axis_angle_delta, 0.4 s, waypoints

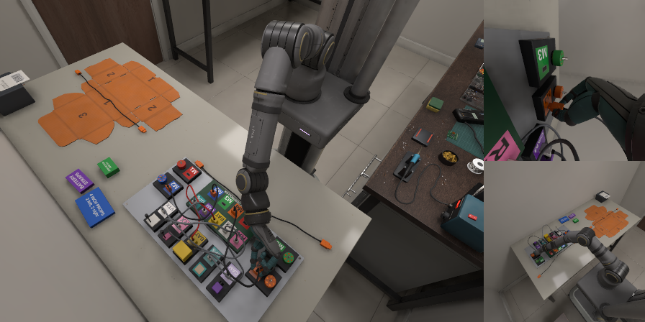R 598 272 47, 71 15 -69, -7 99 14, 4, tips 16 28 104, 13 51 105, 6 38 53. Base. Camera 748 312 696, -45 -36 -82, -67 74 5

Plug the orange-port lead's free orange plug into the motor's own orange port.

position: 0.0 -0.4 -1.0; rotation: 0.87 -0.23 -0.44 6.6; gripper: 0.0; thumb: 0.2 2.4 -1.2; index: 0.5 -2.5 -1.2; middle: 0.0 0.0 0.0
base: 0.0 0.0 0.0
